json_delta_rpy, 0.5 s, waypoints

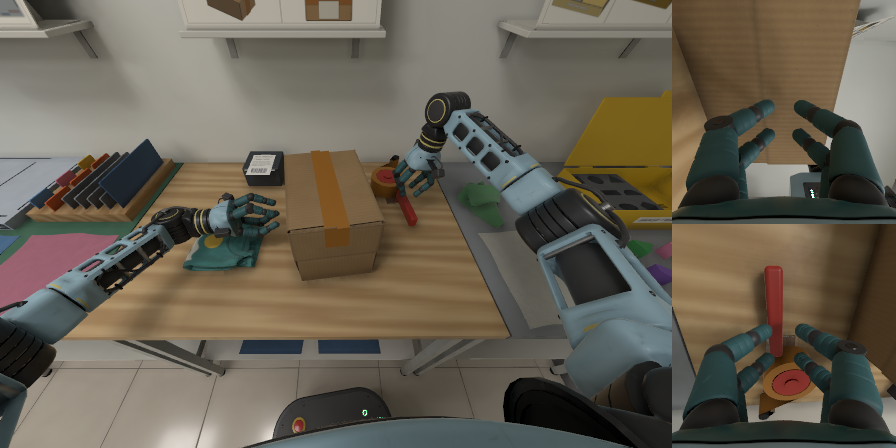R 597 -292 93, 4 13 -99, 1 99 13, 23, tips 18 -20 131, 19 19 131, -19 19 131, -19 -19 131. L 525 84 121, 2 -100 0, 0 0 100, 19, tips 18 18 131, 19 -18 131, -19 -18 131, -19 18 131. Base. Head -9 49. Camera 132 -12 514, 65 -10 -75, -15 -99 0

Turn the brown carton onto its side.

{"right": {"position": {"x": -23.7, "y": 17.0, "z": 22.5}, "rotation": {"roll": 21.9, "pitch": 0.4, "yaw": 0.9}, "grip": 0.18, "thumb": {"thumb_x": 0.0, "thumb_y": 1.7, "thumb_z": -0.7}, "index": {"index_x": 0.0, "index_y": -1.8, "index_z": 0.1}, "middle": {"middle_x": 0.0, "middle_y": -1.6, "middle_z": 0.1}, "ring": {"ring_x": 0.0, "ring_y": 1.8, "ring_z": 0.1}}, "left": {"position": {"x": 0.1, "y": -0.1, "z": 0.0}, "index": {"index_x": 0.0, "index_y": -0.1, "index_z": 0.0}, "middle": {"middle_x": 0.0, "middle_y": 0.5, "middle_z": -0.2}, "ring": {"ring_x": 0.0, "ring_y": 0.1, "ring_z": -0.1}}, "base": {"forward": 0.1, "left": 0.0, "turn_left": 0.0}}
